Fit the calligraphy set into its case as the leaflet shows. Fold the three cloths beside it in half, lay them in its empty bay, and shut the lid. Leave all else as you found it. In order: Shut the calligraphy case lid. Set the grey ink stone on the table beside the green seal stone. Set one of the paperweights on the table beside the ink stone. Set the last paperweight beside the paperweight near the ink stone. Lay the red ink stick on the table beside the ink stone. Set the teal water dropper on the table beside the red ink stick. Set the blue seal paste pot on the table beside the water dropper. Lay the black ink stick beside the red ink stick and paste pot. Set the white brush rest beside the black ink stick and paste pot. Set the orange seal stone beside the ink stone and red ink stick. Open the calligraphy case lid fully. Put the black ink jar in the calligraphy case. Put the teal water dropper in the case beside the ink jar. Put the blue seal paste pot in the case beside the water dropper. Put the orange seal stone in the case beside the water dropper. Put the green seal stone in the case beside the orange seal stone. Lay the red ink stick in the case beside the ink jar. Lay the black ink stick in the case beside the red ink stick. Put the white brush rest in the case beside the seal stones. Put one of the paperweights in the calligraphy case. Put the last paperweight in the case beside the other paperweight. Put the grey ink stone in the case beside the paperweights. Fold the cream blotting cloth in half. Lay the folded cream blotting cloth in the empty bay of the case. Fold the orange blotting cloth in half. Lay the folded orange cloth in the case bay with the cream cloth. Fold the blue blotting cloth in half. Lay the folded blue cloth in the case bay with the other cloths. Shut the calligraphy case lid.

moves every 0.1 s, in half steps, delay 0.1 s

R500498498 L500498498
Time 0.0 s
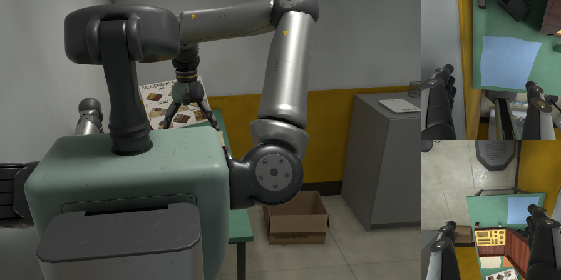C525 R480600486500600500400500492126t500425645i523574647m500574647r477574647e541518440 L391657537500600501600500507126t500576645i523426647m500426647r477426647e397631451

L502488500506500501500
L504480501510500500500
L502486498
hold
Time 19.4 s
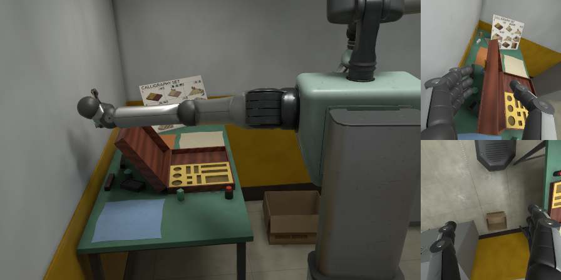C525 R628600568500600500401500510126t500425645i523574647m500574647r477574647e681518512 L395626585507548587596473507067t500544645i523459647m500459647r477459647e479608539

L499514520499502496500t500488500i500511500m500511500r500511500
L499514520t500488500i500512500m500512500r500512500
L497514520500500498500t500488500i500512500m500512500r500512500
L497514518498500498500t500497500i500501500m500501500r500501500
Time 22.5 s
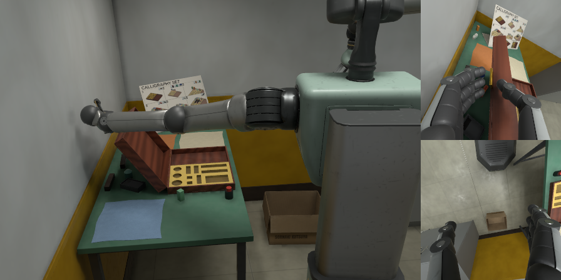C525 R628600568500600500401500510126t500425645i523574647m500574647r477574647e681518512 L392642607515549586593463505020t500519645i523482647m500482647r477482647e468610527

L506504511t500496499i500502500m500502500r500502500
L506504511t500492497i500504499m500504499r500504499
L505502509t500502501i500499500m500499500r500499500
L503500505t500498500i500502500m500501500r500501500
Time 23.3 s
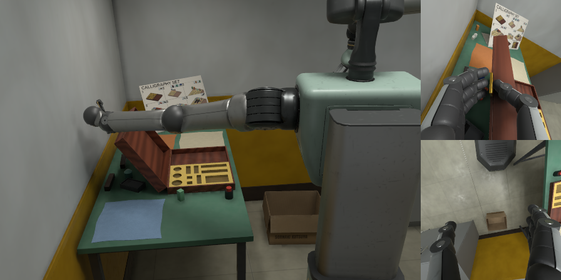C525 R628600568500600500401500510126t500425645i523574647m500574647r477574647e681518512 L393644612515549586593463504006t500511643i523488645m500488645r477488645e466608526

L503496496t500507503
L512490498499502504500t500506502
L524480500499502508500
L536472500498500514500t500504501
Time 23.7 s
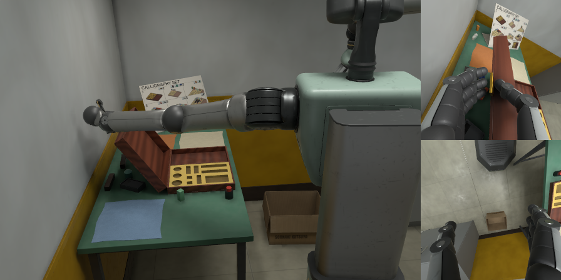C525 R628600567500600500401500510126t500425645i523574647m500574647r477574647e681518512 L394643611515550586594465504014t500517645i523485646m500485646r477486646e470610530

L544466501497500516500
L550464502495502517500
L551468500495502517500t500501500m500503499
L551470500497502516500
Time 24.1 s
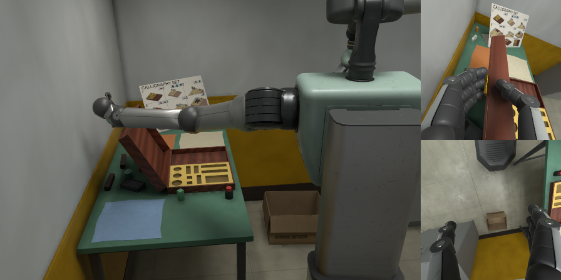C525 R628600568500600500401500510126t500425645i523574647m500574647r477574647e681518512 L401637612509553584597475505019t500519646i523485647m500483647r477485647e481614538

L551472500497502516500m500504499
L553474500495502515500t500499500
L553474500495502515500t500498499m500505498
L553476500497502516500
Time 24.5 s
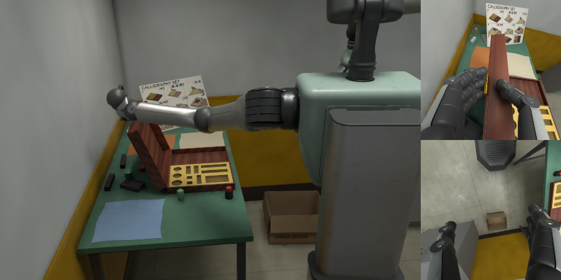C525 R628600568500600500401500510126t500425645i523574647m500574647r477574647e681518512 L411632612503557582599487505019t500519646i523485647m500483647r477485647e494618546

L552480502497502516500m500505498
L553482500495502515500t500499500m500505499
L551484500495502515500
L540486500498502512500
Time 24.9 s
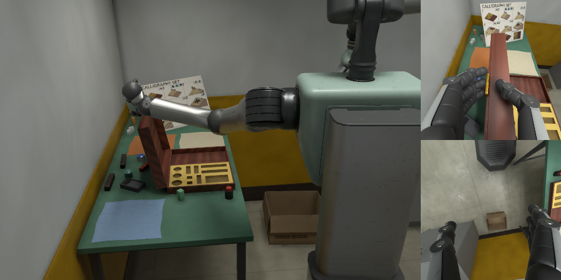C525 R628600568500600500401500510126t500425645i523574647m500574647r477574647e681518512 L422628613496559581600500505015t500517645i523485647m500485646r477485647e506623549

L529490499499500508500
L514494498499500504500
hold
hold
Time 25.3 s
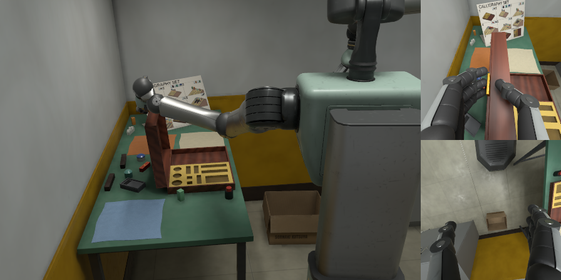C525 R628600568500600500401500510126t500425645i523574647m500574647r477574647e681518512 L428626613492560579600507505013t500517645i523485647m500486646r477485647e512626549

Lm500502499
hold
Lm500501499
L503498496
Lm500501500
Lm500501500
Lm500500501
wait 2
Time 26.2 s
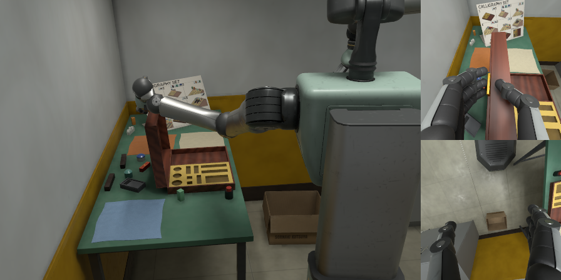C525 R628600568500600500401500510126t500425645i523574647m500574647r477574647e681518512 L428627613493560580600506504013t500517645i523485647m500486647r477485647e512626549

L516496499499500506500m500499500
L535492500496500512500
L552490502495502515500e534526493
L562490502495502517500m500502499
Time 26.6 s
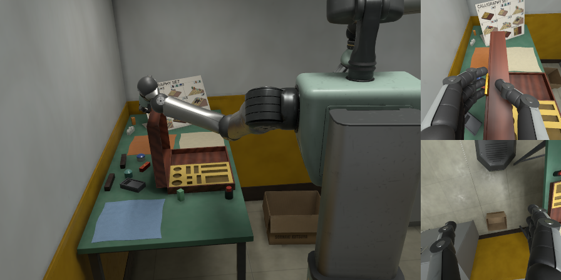C525 R628600568500600500401500510126t500425645i523574647m500574647r477574647e681518512 L432626613489561578599512504016t500517645i523485647m500483647r477485647e515628549

L569494501497502520500
L569496501497504520500
L565500500495504519500m500503499
L565502500495502519500
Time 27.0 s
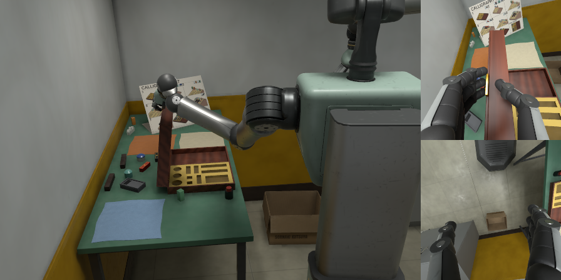C525 R629600568500600500401500510126t500425645i523574647m500574647r477574647e681518512 L447625614482562577596527502015t500517645i523485647m500484647r477485647e524636545

L565506500495502519500
L563508500495502519500m500503499
L565512500495504519500
L562514502497504520500m500502499
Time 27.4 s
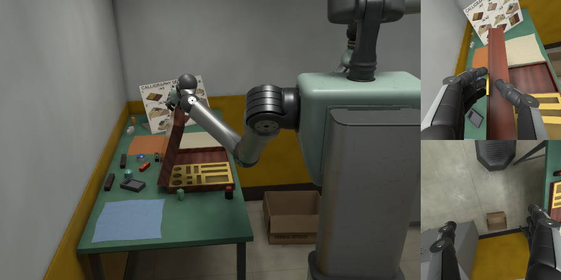C525 R628600568500600500401500510126t500425645i523574647m500574647r477574647e681518512 L462627615472562574590543498014t500517645i523485647m500485646r477485647e526652530

L561516502497504520500
L561520500495504519500
L561522500495504517500m500499500
L561526502495504517500
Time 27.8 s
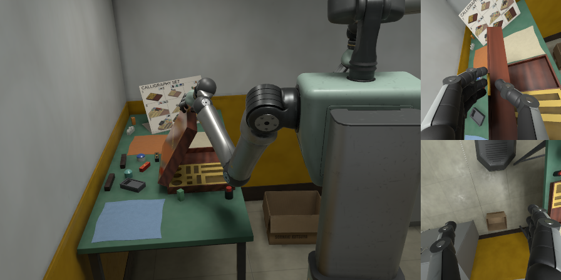C525 R628600568500600500401500510126t500425645i523574647m500574647r477574647e681518512 L473631616465560572584555495013t500517645i523485647m500486646r477485647e516659517

L559528501495504519500
L553530500497504518500m500499501
L543524499498504514500
L531516499496504510500
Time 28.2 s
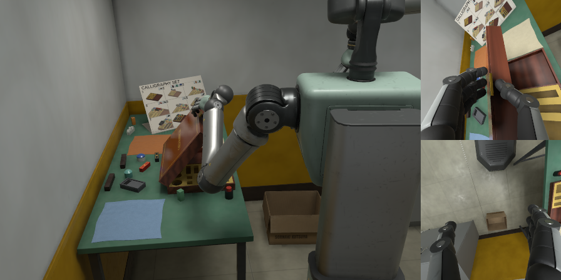C525 R628600568500600500401500510126t500425645i523574647m500574647r477574647e681518512 L486638617458556571574566491015t500517645i523485647m500485647r477485647e490654504

L514508498
L506500499
L502498498500500500500
hold
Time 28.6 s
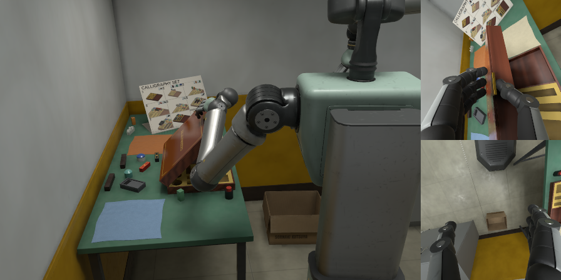C525 R629600568500600500401500510126t500425645i523574647m500574647r477574647e681518512 L488640617458557571573568490015t500517645i523485647m500485647r477485647e488653503

hold
hold
Lt500499500
L498496498
hold
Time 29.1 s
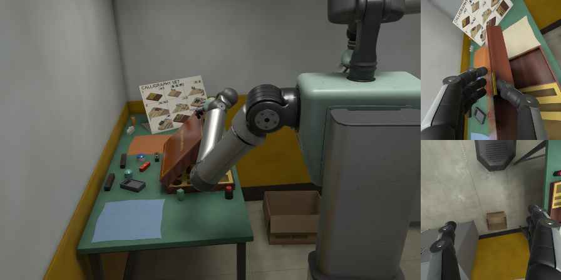C525 R628600568500600500401500510126t500425645i523574647m500574647r477574647e681518512 L488640617457557571573568490015t500517645i523485647m500485647r477485647e488653503

hold
hold
L508502499499500504500t500498499
L518510499499502508500
L529520499498502512500
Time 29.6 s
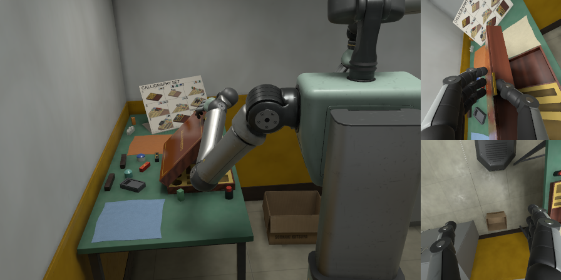C525 R628600568500600500401500510126t500425645i523574647m500574647r477574647e681518512 L489640617456556570572569489015t500517645i523485647m500485647r477485647e484650503

L537528498498504514500
L540532500497504516500t500501500
L542536501495504515500t500501500
L541538499495504517500
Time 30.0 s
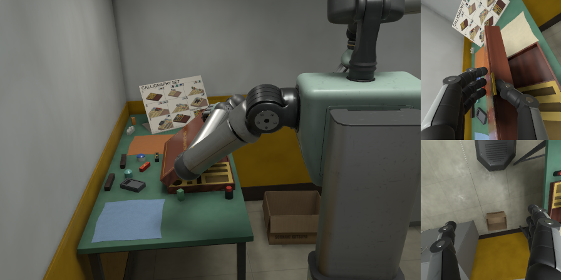C525 R628600568500600500401500510126t500425645i523574647m500574647r477574647e681518512 L495646618453553571565575487014t500516645i523485647m500485647r477485647e474640506

L539540498495504517500
L537542498495504515500t500499500
L537544498495504515500
L535544500495504517500
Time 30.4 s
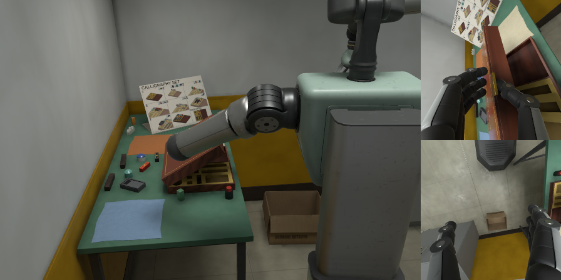C525 R628600568500600500401500510126t500425645i523574647m500574647r477574647e681518512 L504655618448549570554582483015t500517645i523485647m500485647r477485647e469627515

L533546499493504517500
L531548499493504515500
L529548497495506515500
L525548498495506517500t500499500
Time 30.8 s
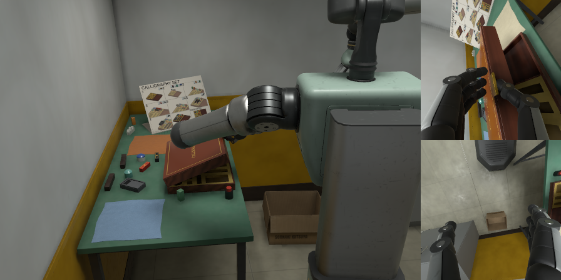C525 R628600568500600500401500510126t500425645i523574647m500574647r477574647e681518512 L510665619444544570543588479015t500517645i523485647m500485647r477485647e473622525

L523548498495504517500t500498500
L521548497495504515500
L516544499496504513500
L512538498496504513500
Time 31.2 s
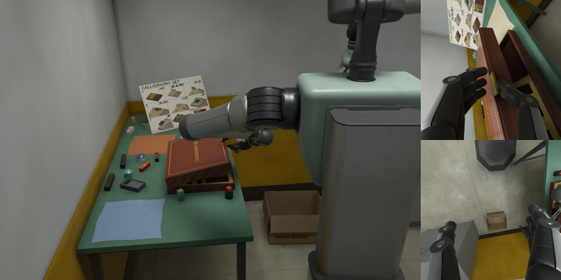C525 R629600568500600500401500510126t500425645i523574647m500574647r477574647e681518512 L515676619441539570530592475015t500517645i523485647m500485647r477485647e479620534

L511532498498504512500
L509530497498502510500
L506526499497502508500
L504520499497502508500
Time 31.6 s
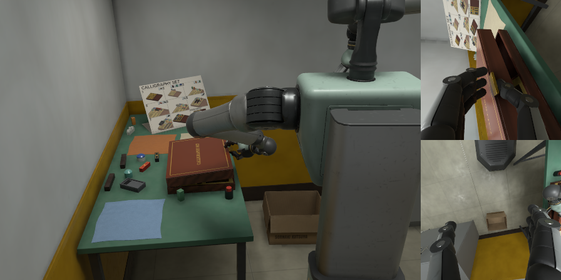C525 R628600568500600500401500510126t500425645i523574647m500574647r477574647e681518512 L518684619439535571521594472015t500517645i523485647m500485647r477485647e486620539

L504516499499502506500
L502514498499502506500
L502510498t500499499
L502506498500500502500
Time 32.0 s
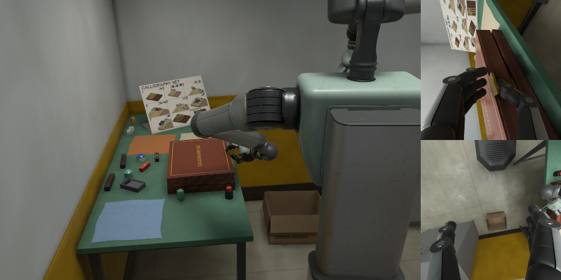C525 R629600568500600500401500510126t500425645i523574647m500574647r477574647e681518512 L518688619438533572516594470014t500517645i523485647m500485647r477485647e489621541

hold
L501498496
hold
hold
L502500498
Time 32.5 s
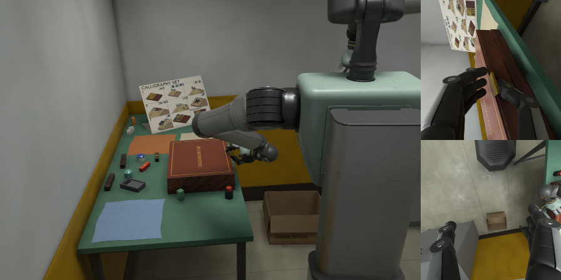C525 R628600568500600500401500510126t500425645i523574647m500574647r477574647e681518512 L519689619438533571515594470015t500517645i523485647m500485647r477485647e490621542

L503502496500502502500
L503504496t500498500
L502502498500500502500t500498500
L502500498t500499500
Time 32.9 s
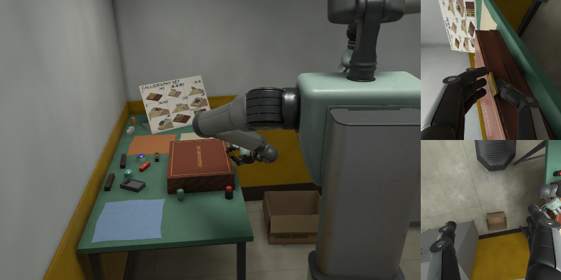C525 R628600568500600500401500510126t500425645i523574647m500574647r477574647e681518512 L519690619438532572514594470014t500516645i523485647m500485647r477485647e490621542

Lt500501500
hold
hold
L509496493t500504500i500497500m500497500r500497500
L516494486t500505500i500495500m500495500r500495500
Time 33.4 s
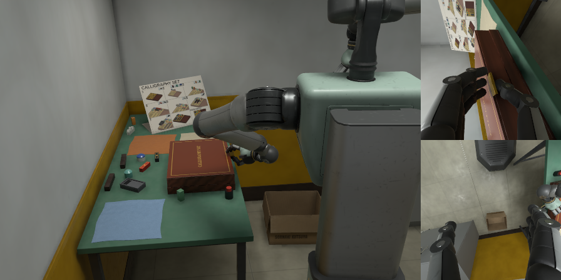C525 R628600568500600500401500510126t500425645i523574647m500574647r477574647e681518512 L519690619438532572514594470014t500516645i523485647m500485647r477485647e491621542

L525490482e511516498
L530488477t500503500e513520496
L532488475e511520494
L528488474
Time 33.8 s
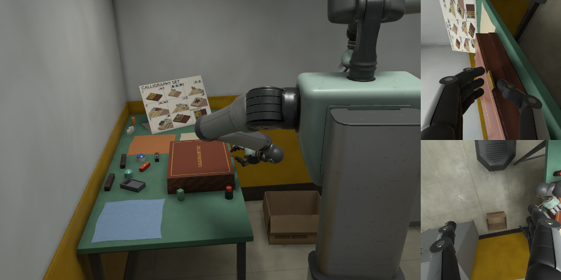C525 R628600568500600500401500510126t500425645i523574647m500574647r477574647e681518512 L525689615438532572514594470023t500521645i523480647m500480647r477480647e492624541

L522488477
L515492484
L509496491
hold
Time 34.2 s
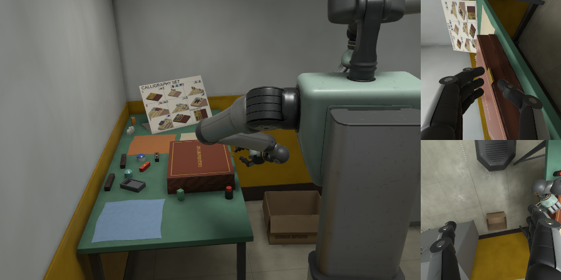C525 R628600568500600500401500510126t500425645i523574647m500574647r477574647e681518512 L529687611438532572514594470024t500521645i523480647m500480647r477480647e493627540

hold
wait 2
L500496498
R501490496e497494504 L500488498e502492502
R501476496e497480504 L500476498e502478502
